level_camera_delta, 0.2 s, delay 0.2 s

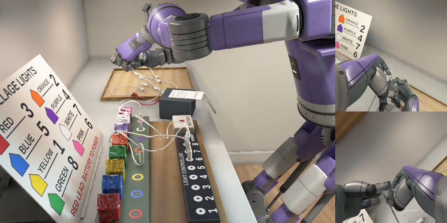R -160 298 1080, -54 19 -82, -84 0 55, 0, tips 18 36 106, 19 55 107, 7 45 63, -10 43 55. L -158 281 1087, -30 70 65, 76 -23 61, 10, tips 17 -29 105, 18 -65 106, 6 -44 73, -10 -40 65. Base. Camera 465, -1 40 92, 100 1 0

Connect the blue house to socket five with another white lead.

R500500500500500500500t502520487i504481487r500500500 L500504501500500500503t500502502i499498502m500500500r500500500 B500500500
